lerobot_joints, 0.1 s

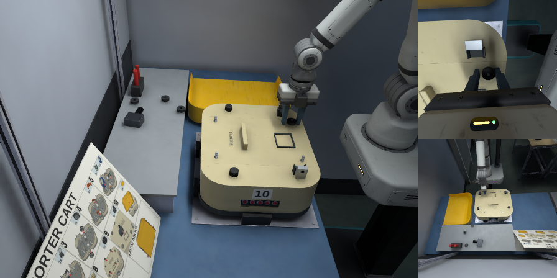R joints 2 8 140 0 32 -96, 379 -11 157, 0 0 -100, -100 -6 0, 35. Torso joints 577. Base. Camera 664 857 769, -3 -78 -63, -100 -1 6
{"j1.pos": 2.1, "j2.pos": 7.8, "j3.pos": 140.3, "j4.pos": 0.3, "j5.pos": 31.9, "j6.pos": -95.8, "grip.pos": 32, "t1.pos": 577.2, "forward.pos": 0.0, "left.pos": 0.0, "turn_left.pos": 0.0}

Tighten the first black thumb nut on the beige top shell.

{"j1.pos": 2.1, "j2.pos": 7.9, "j3.pos": 140.3, "j4.pos": 0.2, "j5.pos": 31.9, "j6.pos": -126.8, "grip.pos": 32, "t1.pos": 577.2, "forward.pos": 0.0, "left.pos": 0.0, "turn_left.pos": 0.0}
